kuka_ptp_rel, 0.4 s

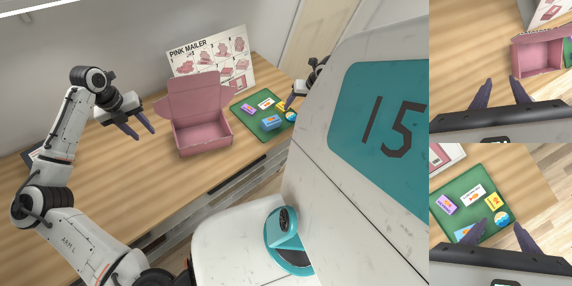R joints 113 58 -118 88 -87 74 -130, 551 -400 91, 22 -8 -97, -37 -93 -1, 78. L joints 85 45 -64 79 95 -103 37, 531 253 162, 1 -26 -97, 3 -97 26, 50. Torso joints 290. Base. Camera 65 147 744, 52 -18 -84, -28 -96 3

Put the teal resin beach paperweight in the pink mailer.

R: PTP_REL {A1 -5.65, A2 -1.61, A3 -2.51, A4 -3.89, A5 -0.65, A6 -6.20, A7 -0.08}
L: PTP_REL {A1 0.05, A2 0.04, A3 0.03, A4 0.11, A5 0.03, A6 -0.04, A7 0.09}
